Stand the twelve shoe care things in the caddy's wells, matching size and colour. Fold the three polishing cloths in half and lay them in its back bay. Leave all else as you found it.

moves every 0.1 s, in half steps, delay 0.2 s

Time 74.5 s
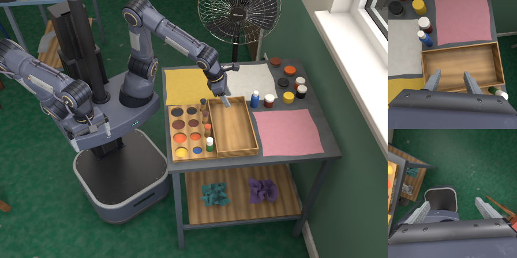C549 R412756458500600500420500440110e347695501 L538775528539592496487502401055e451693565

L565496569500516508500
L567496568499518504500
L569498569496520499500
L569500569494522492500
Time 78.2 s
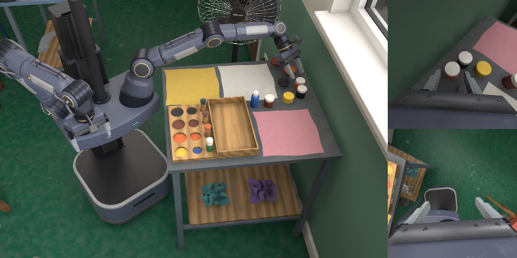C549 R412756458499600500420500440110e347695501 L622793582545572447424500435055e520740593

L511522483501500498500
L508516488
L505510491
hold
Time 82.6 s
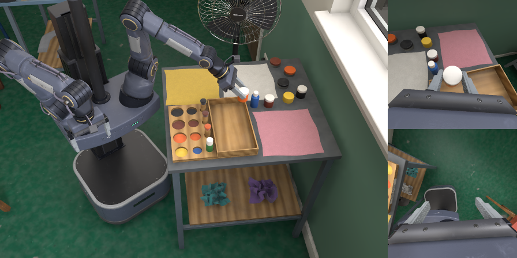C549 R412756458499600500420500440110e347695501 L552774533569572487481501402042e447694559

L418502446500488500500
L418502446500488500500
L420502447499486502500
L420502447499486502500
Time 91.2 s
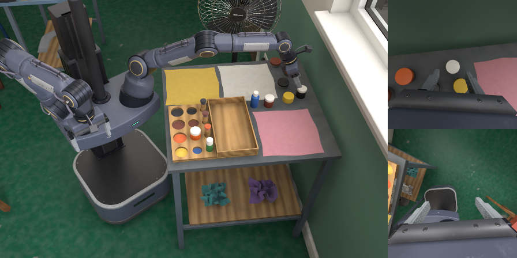C549 R412756458499600500420500440110e347695502 L619786566546589495489500401061e513732565

hold
L498498501
L500506500
L504514499
L509522498
L513528500
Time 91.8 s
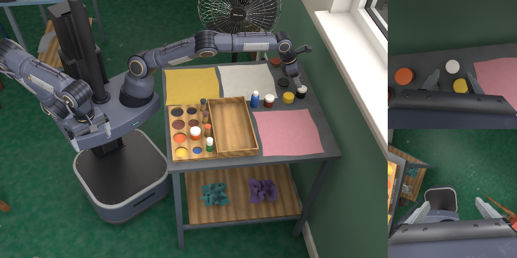C549 R412756458499600500420500440110e347695502 L619787566546589495489500401061e513732565

L515534498500502500500
L515536498
L513532498500500500500
L513526500
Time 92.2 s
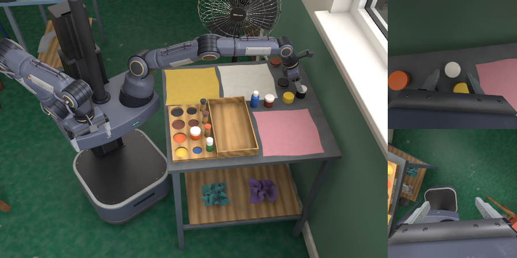C549 R412756458500600500420500440110e347695502 L622793565546589495488500401061e517738566

L509520498
L506514500
hold
L498500501
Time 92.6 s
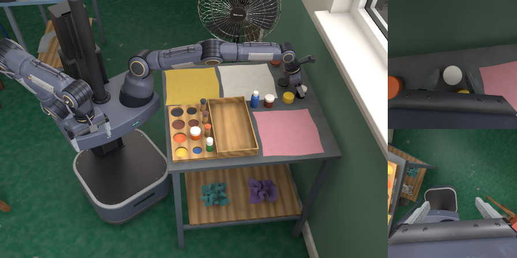C549 R412756458499600500420500440110e347695502 L625800565545589495489500401061e520744567

hold
hold
L498496499500500500496
hold
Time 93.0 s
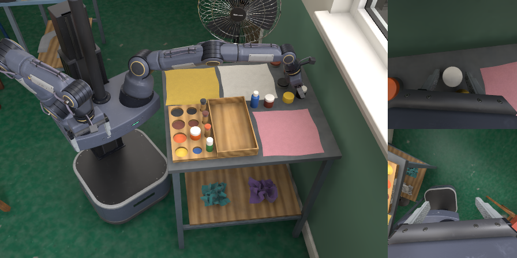C549 R412756458499600500420500440110e347695502 L625801565546589495488500401061e520745567

L498498501
hold
L498498501500500500496
hold
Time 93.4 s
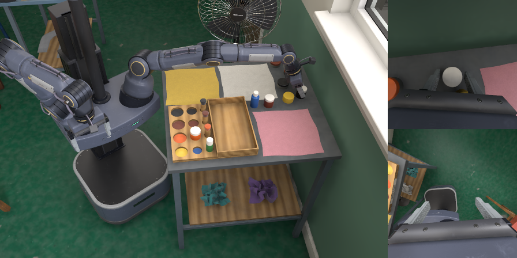C549 R412756458499600500420500440110e347695502 L626801565546589495489500401057e520746567

L498498499500500500496
hold
L496496501500500500496
L496496501
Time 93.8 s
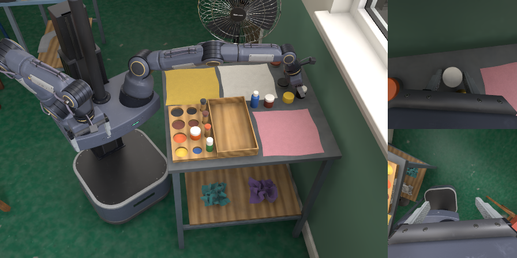C549 R412756458499600500420500440110e347695502 L626801565545589495489500401049e521746568

L498496499501500498496
hold
L498498501500500500496
L498498501
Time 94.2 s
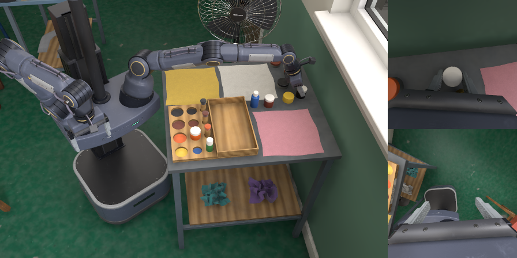C549 R412756458499600500420500440110e347695502 L626801565546589495488500401042e520745567

L498498501500500500496
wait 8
Le500494513
L498500501e500490521
Le500494521
Le501498519
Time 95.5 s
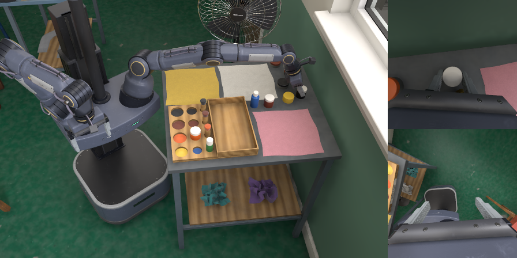C549 R412756458499600500420500440110e347695502 L626801565546589495488501401042e520745568

hold
L498498501e501496519
L493482502e498486520
L487462502
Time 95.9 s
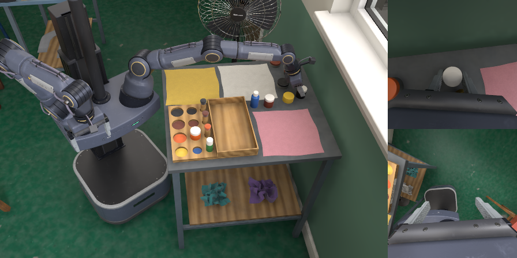C549 R412756458499600500420500440110e347695502 L626801565546589495488500401042e520744572

L479434500
L469418499
L449420495500498500500
L428436489500496500500
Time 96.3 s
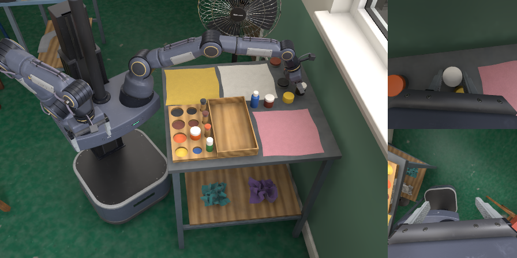C549 R412756458499600500420500440110e347695502 L624794565545589495488500401042e519738575

L413456483500494500500
L406476480500492500500
L400486479500492500500
L400486479499492502500
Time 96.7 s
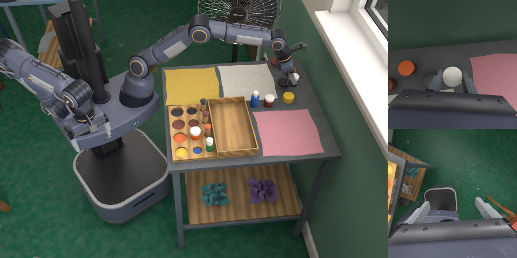C549 R412756458499600500420500440110e347695502 L610781563546589496491500400042e505718575

L401486477499492502500
L401486477499492502500
L401488477499494502500
L402488479500494500500
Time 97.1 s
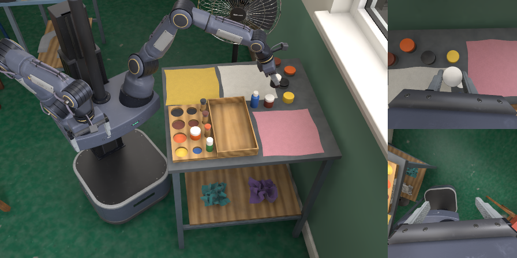C549 R412756458499600500420500440110e347695501 L589778559546589499497500400042e488703577

L400490479502492501500
L398492478501492502500
L402496477499492502500
L401496477500492500500
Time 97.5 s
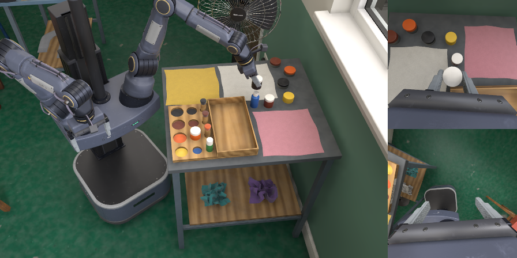C549 R412756458499600500420500440110e347695501 L568776554547588501502500400042e474695585

L400498479500492500500
L402500479499492502500
L401500477499492502500
L401500477502492501500
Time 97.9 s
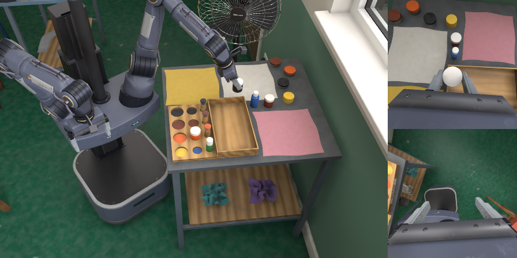C549 R412756458499600500420500440110e347695501 L546775550546589503507500400042e467694598

L400500479502492501500
L400500479500492500500
L400500479500492500500
L402502477499492502500
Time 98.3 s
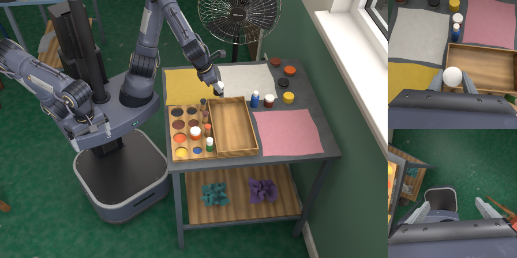C549 R412756458499600500420500440110e347695501 L525776545546589506513500401042e466696607

L408518479499492502500
L424538484501494502500
L451558490501496502500
L483568495
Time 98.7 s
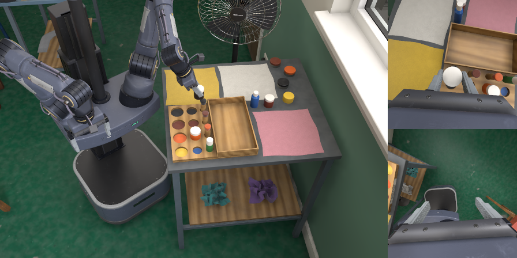C549 R412756458499600500420500440110e347695501 L505777541546589508519500402042e467696607

L498562501
L499544502498500499500
L498524501
hold
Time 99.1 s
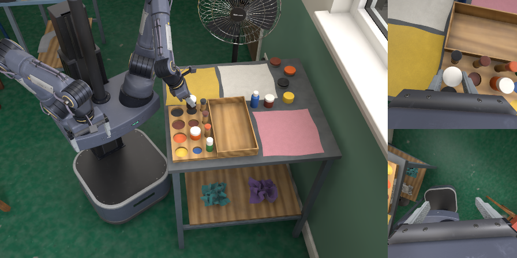C549 R412756458500600500420500440110e347695501 L499791539545589510520501402042e466694597

hold
hold
hold
L500498500
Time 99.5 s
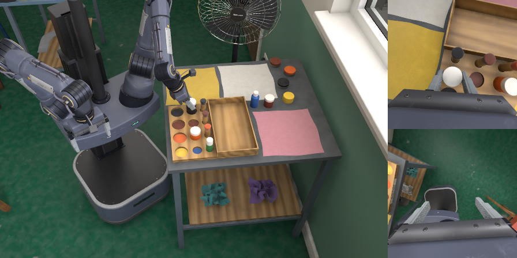C549 R412756458500600500420500440110e347695501 L499794539545589509520500402042e466693595

L502498501
hold
hold
hold
L498500501
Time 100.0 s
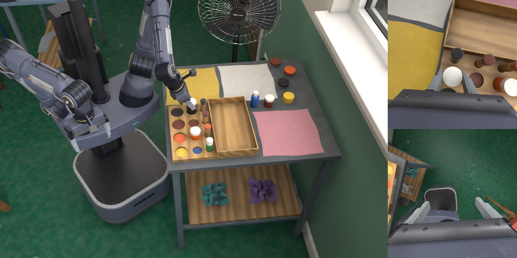C549 R412756458500600500420500440110e347695501 L499794539545589509520500402042e466693595

L498502501
L498504501
L498504499
L498504499
hold
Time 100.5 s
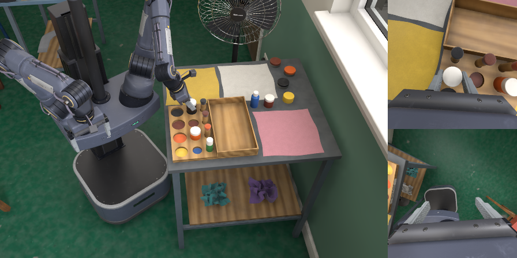C549 R412756458500600500420500440110e347695501 L499795539545589509520500402042e466693594

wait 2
L499500502
L499504502
L499506502502500501500
L498508501
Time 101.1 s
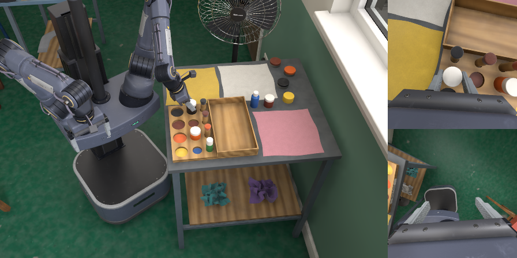C549 R412756458500600500420500440110e347695501 L499795539545589509520500402042e466693593

L498508501
L499506502
L499504502
L499504502
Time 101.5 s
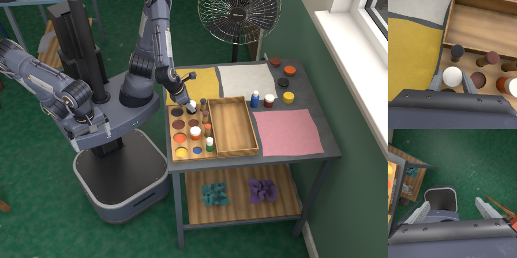C549 R412756458500600500420500440110e347695501 L499797539545589510520501402042e466693591

hold
hold
hold
hold
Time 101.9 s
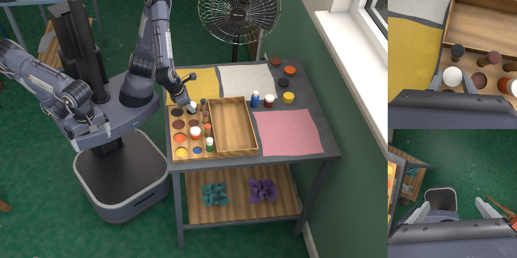C549 R412756458500600500420500440110e347695501 L499799539545589510520501402042e466693590

L498498501498500499514
hold
L498498501500500500500
hold
hold
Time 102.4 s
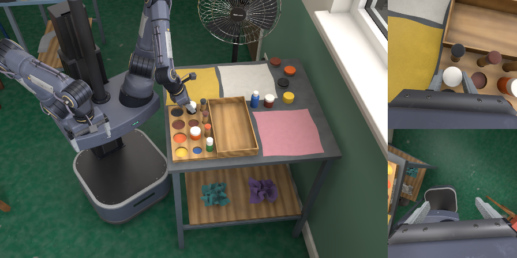C549 R412756458500600500420500440110e347695501 L499798539545589510520500402042e466693590

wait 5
L499500502
hold
hold
hold
L497482503
L495460503
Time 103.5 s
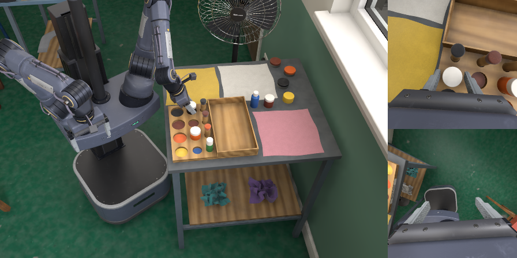C549 R412756458500600500420500440110e347695501 L499799539545589510520501402056e466693590

L494438500
L494424498
L503416503500502500500
L521418508499506502500
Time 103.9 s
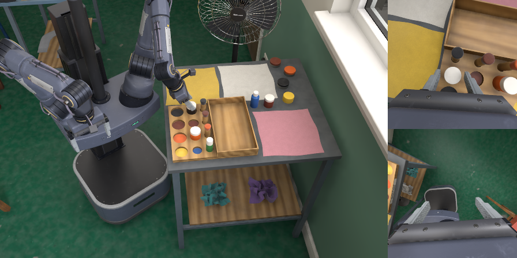C549 R412756458500600500420500440110e347695501 L498791539545589510520500402056e466694597

L547444516501512504500
L574470524500518506500
L586486526500520508500
L588490526500520506500
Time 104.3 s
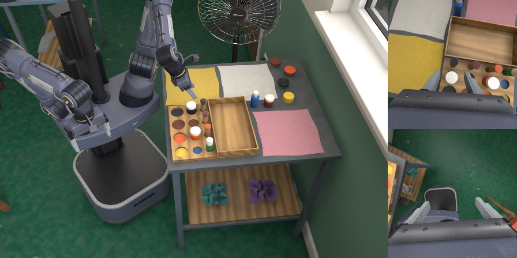C549 R412756458500600500420500440110e347695501 L503775540543590507516501401056e467696609

L586494526500522506500
L586496528500522506500
L586498528500520506500
L584500525500520506500
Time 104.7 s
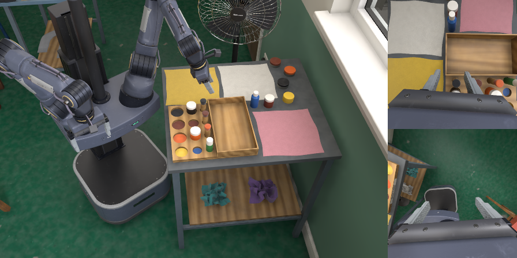C549 R412756458500600500420500440110e347695501 L524773546538593500498501400056e465697611

L586502526500522506500
L584506525500522506500
L585512521500520506500e523494409
L585520515499518504500
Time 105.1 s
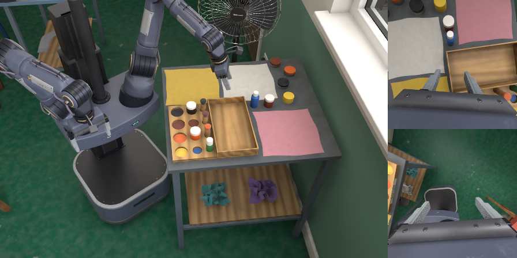C549 R412756458500600500420500440110e347695501 L541774550533594496485501401056e466695603

L574530503499512502500
L559538499
L540534493
L527524493
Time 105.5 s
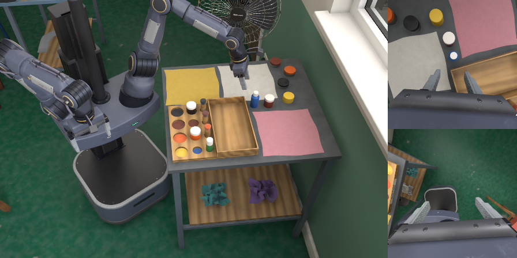C549 R412756458500600500420500440110e347695501 L559778553528596492474500404056e473695584

L512512495
hold
hold
hold
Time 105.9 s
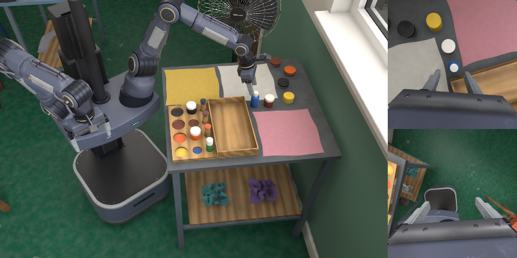C549 R412756458500600500420500440110e347695502 L566784552528596492473500404056e479699576

hold
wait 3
L500504500
L502514499
L505526497
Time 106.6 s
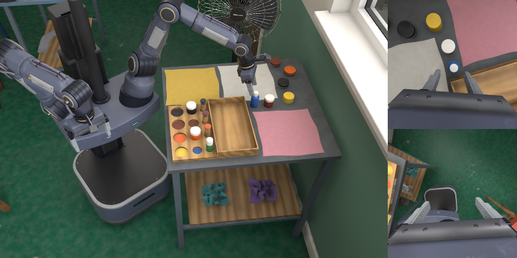C549 R412756458500600500420500440110e347695501 L566784551528596492473500404056e479698577

L506532495
L507536496
L509538497
L509534498
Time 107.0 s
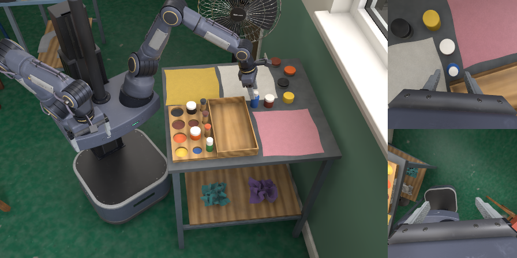C549 R412756458500600500420500440110e347695501 L567790551528596492473500404056e482700574

L507528498501502498500
L504522499
L502516499
L500508500
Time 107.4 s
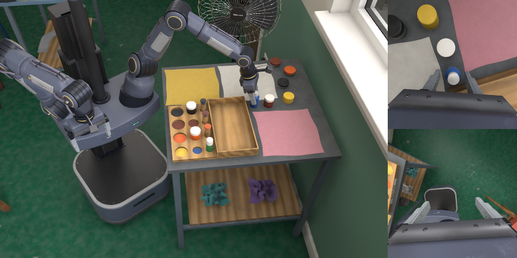C549 R412756458500600500420500440110e347695501 L569798550528596492472500404056e486703571

hold
hold
L500498500498500499496
hold
hold
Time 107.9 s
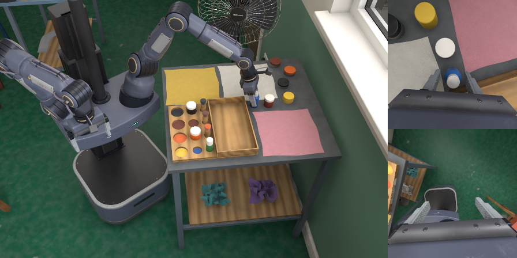C549 R412756458500600500420500440110e347695501 L570800550528596492472500404056e487704570

hold
L498498501500500500496
hold
L498498501500500500496
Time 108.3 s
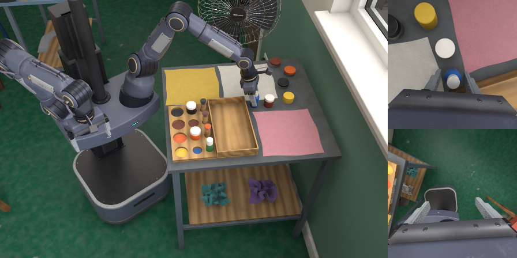C549 R412756458500600500420500440110e347695501 L570800550529595491472500404048e487704570

hold
L498498499500500500496
hold
L498498501500500500496
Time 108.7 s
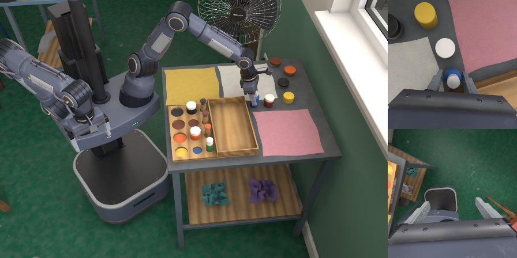C549 R412756458500600500420500440110e347695501 L570800550528596491472500404040e487704570

hold
L499498502500500500496
hold
L498498499501500498496
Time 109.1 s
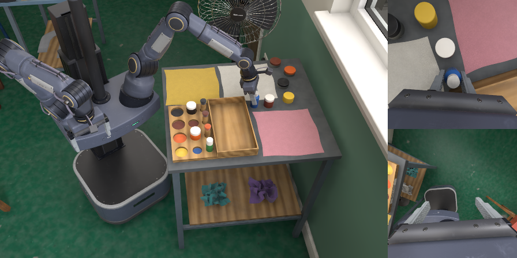C549 R412756458500600500420500440110e347695501 L570800550528596492472500404035e487704570

hold
hold
hold
L498480501
